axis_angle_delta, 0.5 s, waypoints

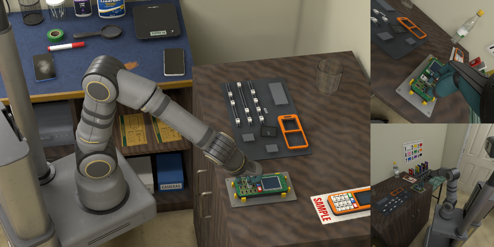R 376 -226 43, -4 20 -98, 92 -38 -12, 6, tips 12 26 104, 13 53 105, 6 37 62. Base. Camera -300 -1044 1305, 37 61 -70, 85 -53 -1

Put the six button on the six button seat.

position: 10.2 16.9 1.6; rotation: -0.98 -0.19 -0.09 8.8; gripper: 0.8; thumb: 0.0 0.0 0.0; index: 0.0 0.1 0.0; middle: 0.0 0.0 -0.1
base: 0.0 0.0 0.0
